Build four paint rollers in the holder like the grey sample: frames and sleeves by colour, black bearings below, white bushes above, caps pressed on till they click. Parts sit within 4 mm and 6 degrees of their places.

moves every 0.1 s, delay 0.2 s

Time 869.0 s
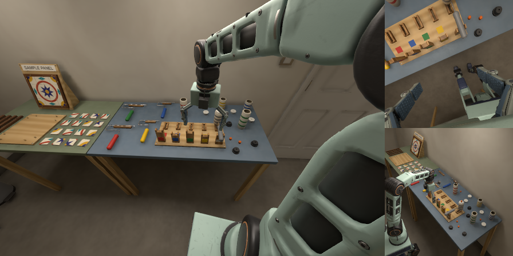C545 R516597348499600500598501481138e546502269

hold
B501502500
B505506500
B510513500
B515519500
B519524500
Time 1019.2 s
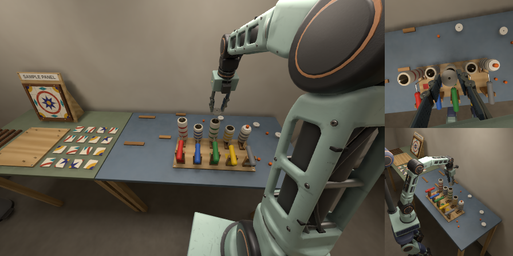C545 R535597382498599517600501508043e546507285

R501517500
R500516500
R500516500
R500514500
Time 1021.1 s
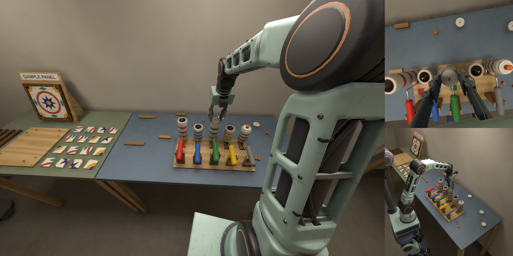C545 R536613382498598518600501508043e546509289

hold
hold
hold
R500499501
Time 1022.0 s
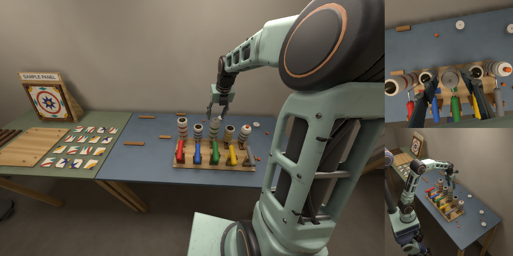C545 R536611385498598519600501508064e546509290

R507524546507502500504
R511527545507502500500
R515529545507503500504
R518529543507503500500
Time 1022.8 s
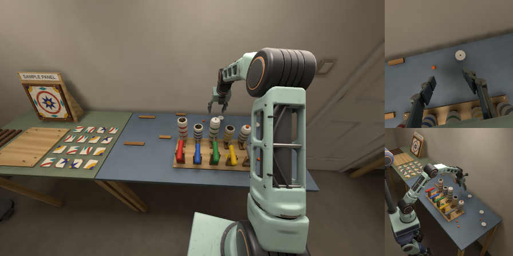C545 R544631421500594534600501500075e548529317

R526529527506502500500
R519523518505502500500
R511516510
R504507504
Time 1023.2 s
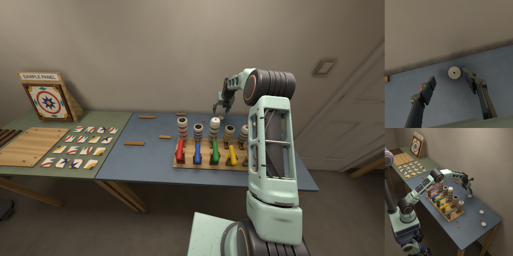C545 R555644436500591542600501497075e553543327

hold
hold
hold
R500509500500500499495
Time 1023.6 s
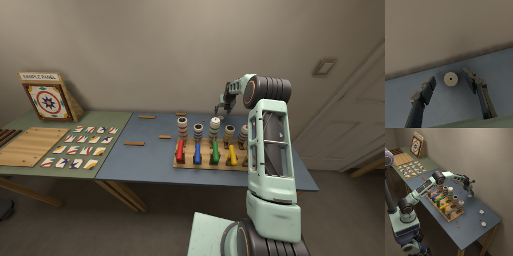C545 R558649439501590544600501496075e555547329

R500518500500500499489
R499522499
R500519499500500500493
R501513500
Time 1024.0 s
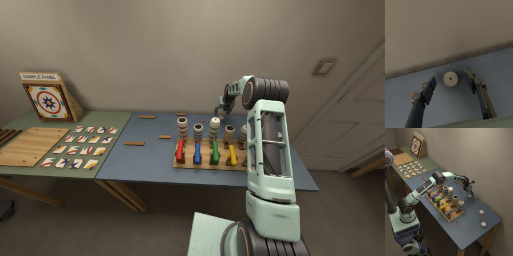C545 R558652439502590544600500496069e554548330

R501507501
R500503500
hold
R500500500500500500493
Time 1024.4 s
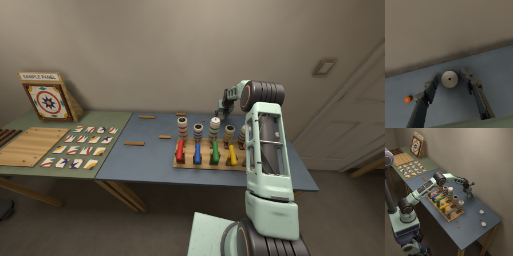C545 R558658438502590544600500496062e554551332

hold
hold
hold
R500500499500500500477
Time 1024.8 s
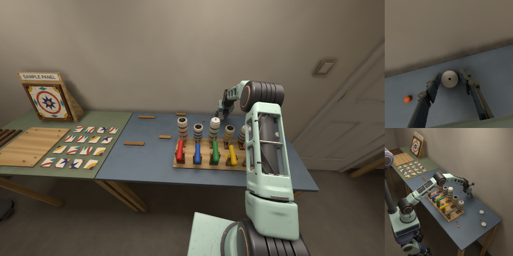C545 R558658439502590544600500496055e554551332

hold
R500500500
hold
hold
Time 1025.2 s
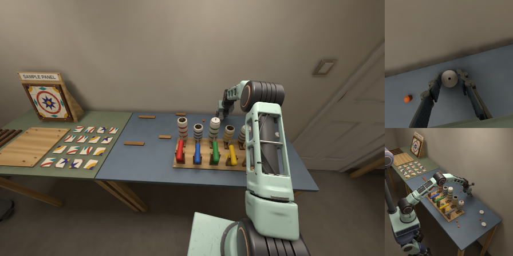C545 R558658438502590544600500496042e554551332

hold
hold
hold
R500487498
R500473494500499500500
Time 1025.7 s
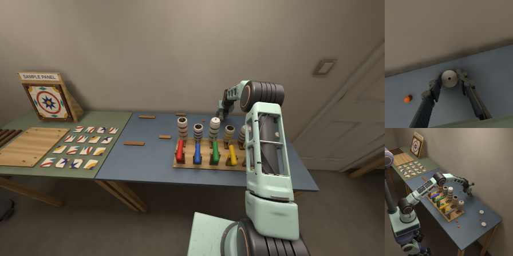C545 R558658438502590544600500496041e554551332

R500461484500497500500
R500458475500496500500
R499457467500494500500
R499461462499493500500
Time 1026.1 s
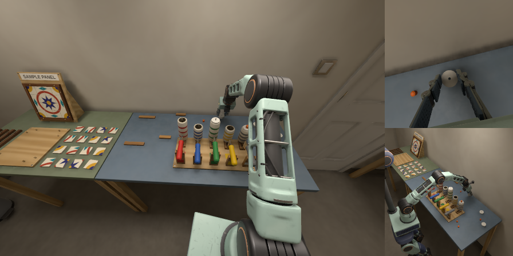C545 R558649435501590544600500498041e555543327

R500465458499492500500
R500468455499492500500
R500471453499492501500
R500472452499491500500
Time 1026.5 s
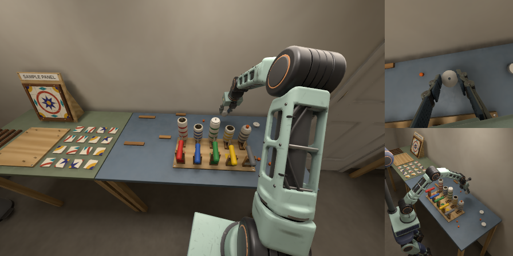C545 R558631419497589545600499508041e559525311

R500473452499490500500
R499475452498491500500
R499478455498492500500
R499483462499493500500
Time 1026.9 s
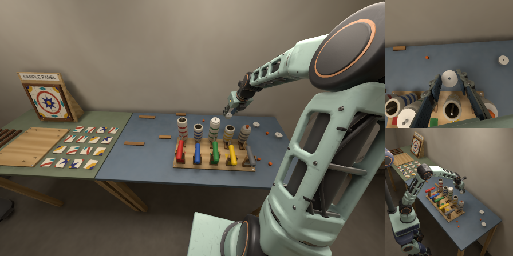C545 R559619399492589544598499520041e562512292

R500491471499494501500
R500498483499496501500
R500501493
hold
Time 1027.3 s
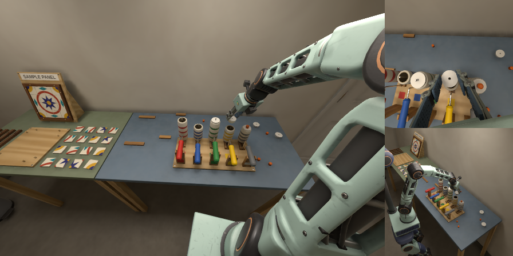C545 R559611382487590542595499530041e560505277

hold
hold
R500508500
R500515499
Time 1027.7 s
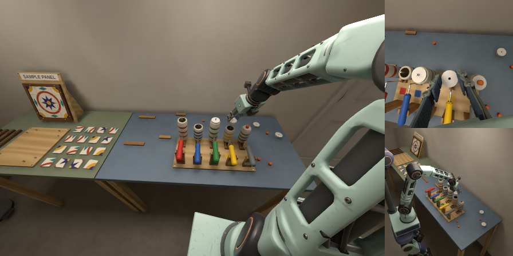C545 R559612380486590542595500532041e559505275

R500516500501500500500
R500512500
R500513499
R500513500
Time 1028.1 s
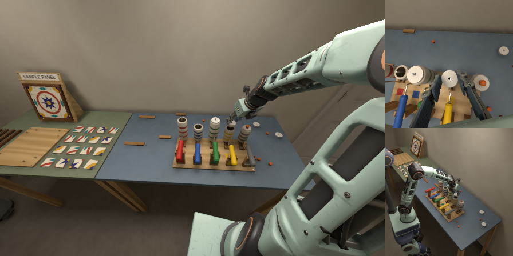C545 R559617380486590542595500532041e561506277

R500513500
R500512500
R500511500
R501510500499500500500
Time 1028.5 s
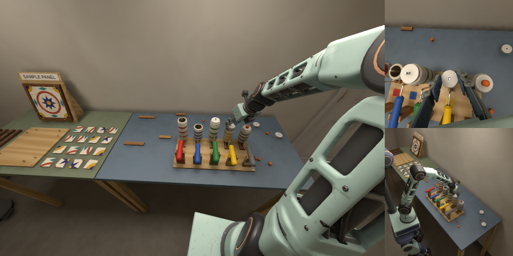C545 R559623380486590542595500532041e563507280

hold
R500503500
hold
hold
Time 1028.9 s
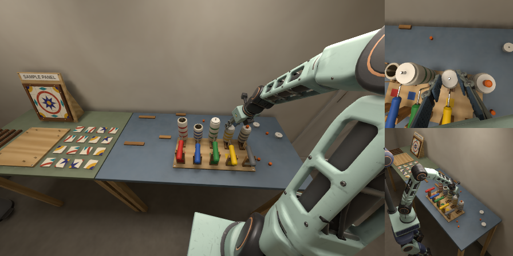C545 R559625380486590542595500532041e564508282

R500501500500500500500
R500500500
R500499500
R500499500500500500523
hold
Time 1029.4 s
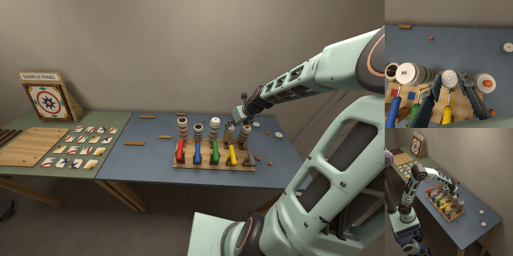C545 R559625380486590542595500532041e564508282

hold
hold
R501499501
R502491503500501500500
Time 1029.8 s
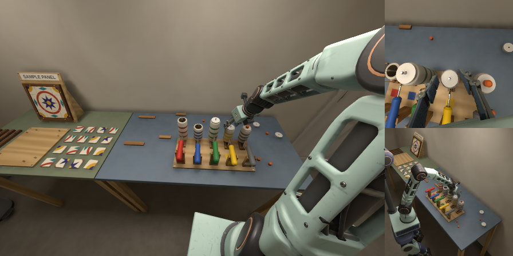C545 R559625380486590542595500532064e564508281

R505484507500502500500
R511483514500505500500
R518489523500508500500
R526500532500511500500
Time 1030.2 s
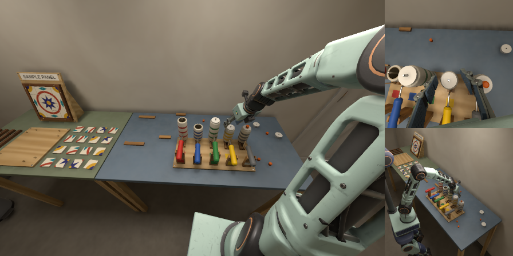C545 R560621381487590542595500530064e563507281

R533508536500513500504
R537514536501514500500
R539518535501514500507
R541521532501514500500
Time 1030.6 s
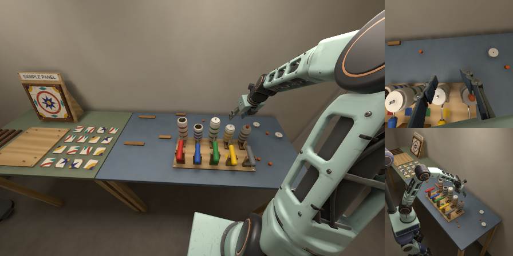C545 R570620394493590543599500515065e565511289

R542522528501514500503
R544522525501515499500
R545523523501514499500
R545524520501514500500
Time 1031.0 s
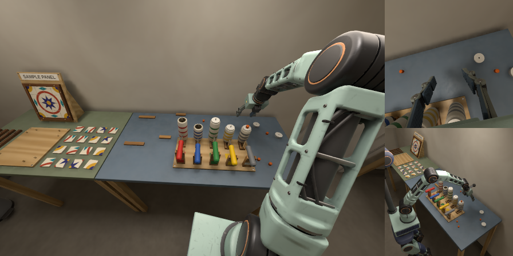C545 R588629408502590543600501494075e569522304

R547525518501514500500
R544525515501513500500
R539524511501511499500
R529520506501508499500
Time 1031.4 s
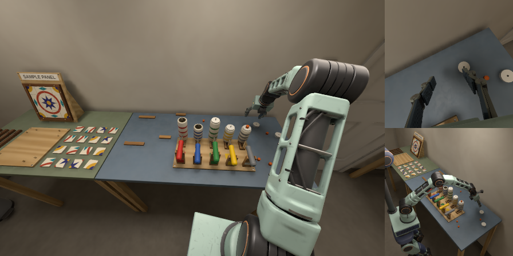C545 R607639418511590542596501474075e573534315

R516514503
R506506501501502500500
R502502500
hold
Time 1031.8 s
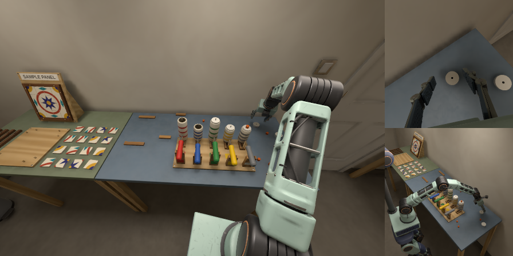C545 R620648421516590541593501463075e577544321

hold
R500508500500500499494
R500517500499500499489
R500522500
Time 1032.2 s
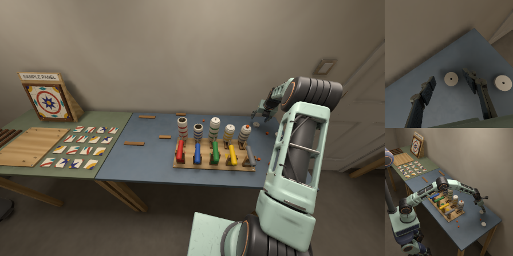C545 R620649421516590541592501462075e577544321

R501519500500500500495
R500514499
R500508499
R500503500
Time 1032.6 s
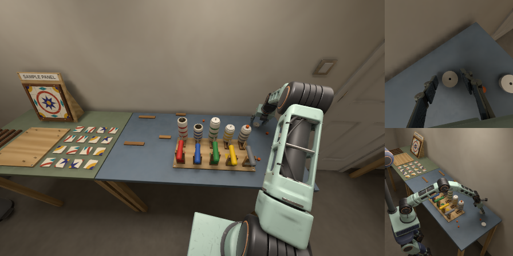C545 R621656421517590540592500462063e578548324

hold
R500500500500500500493
hold
hold
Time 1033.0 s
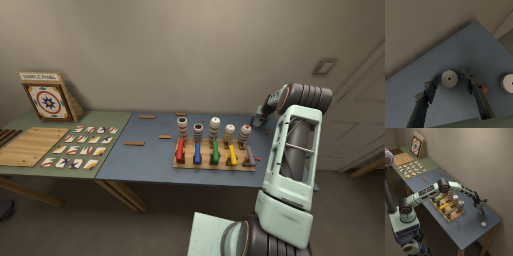C545 R621659421517590541592500462061e578549324

hold
R500500500500500500477
hold
hold
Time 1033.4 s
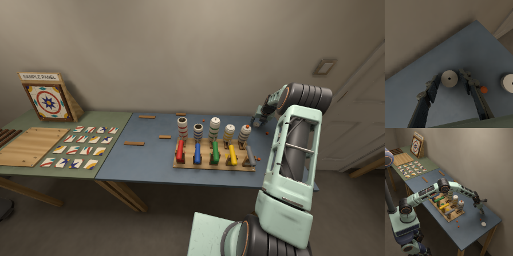C545 R621659421517590541592500462054e578549324

hold
hold
hold
hold
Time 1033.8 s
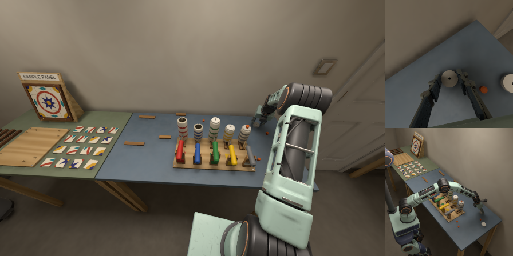C545 R621659421517590541592500462043e578550324

hold
R499487500
R497472500500499500500
R492459500
R487454499500498500500
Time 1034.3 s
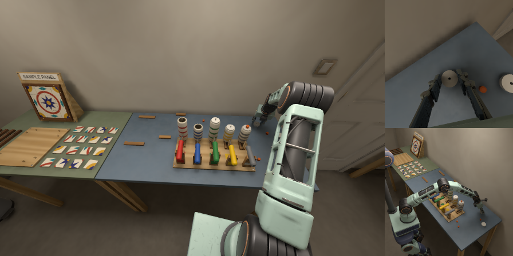C545 R620657421517590541592500462043e578548323

R480453499500497500500
R474456498500496500500
R468461497499495500500
R463464497499494500500e486477484
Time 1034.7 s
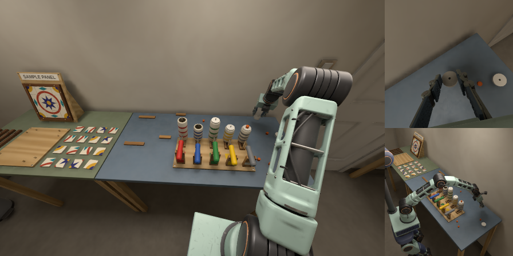C545 R613635421515590542594500465040e573537318

R458468496500494500500
R454472494500493501500
R450476493499492501500
R449479492499492500500
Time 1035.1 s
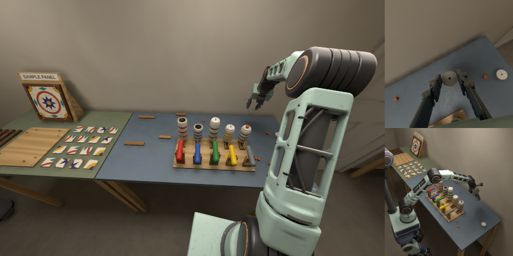C545 R597620419512589543596500474040e566526311

R448483491500493500500
R448486490500492500500
R449489489499492500500
R448491488499492501500
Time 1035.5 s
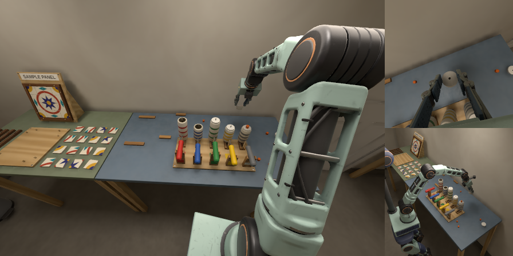C545 R574611414507590544599500485040e558518303

R448492487499492501500
R448493486500492500500
R448494485500491500500
R449494484500491500500
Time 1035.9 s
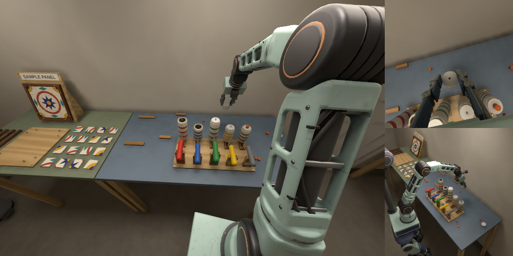C545 R551607408501590544600500497040e551513296

R449493483499492501500
R448494481499492501500
R448494480500492500500
R450494480500492500500
